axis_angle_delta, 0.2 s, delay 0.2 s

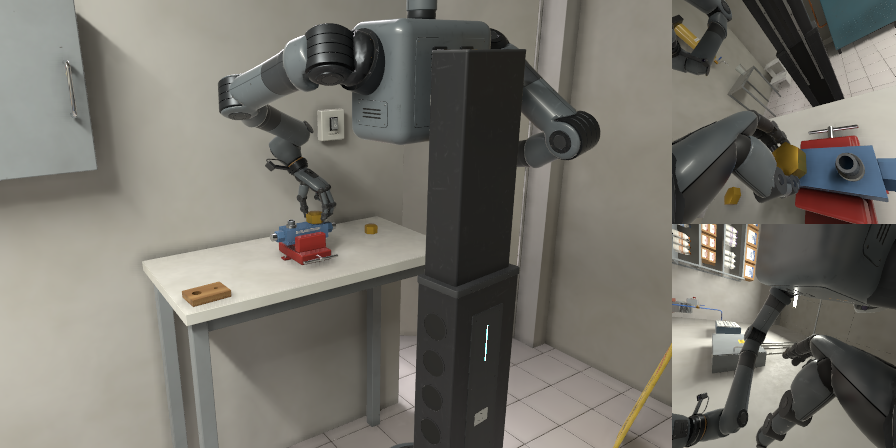R 277 -130 1229, 83 54 -12, -33 67 67, 96, tips 17 -13 122, 29 106 123, 6 107 125, -18 107 121. L 452 4 969, 0 -2 -100, 89 45 -1, 41, tips 16 -18 123, 26 -76 125, 6 -75 124, -14 -43 56. Base. Camera -834 924 1420, 76 -59 -29, -62 -79 -1

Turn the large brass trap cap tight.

right position: -0.1 0.0 0.0; rotation: 0.23 -0.70 0.68 0.1; thumb: 0.0 0.0 0.0
left position: -0.1 0.0 0.0; rotation: 0.01 -0.01 -1.00 52.1; gripper: 2.6; thumb: 0.2 -2.3 -0.5; index: -0.1 1.5 -0.3; middle: 0.0 1.0 -0.3; ring: 0.0 0.1 0.0
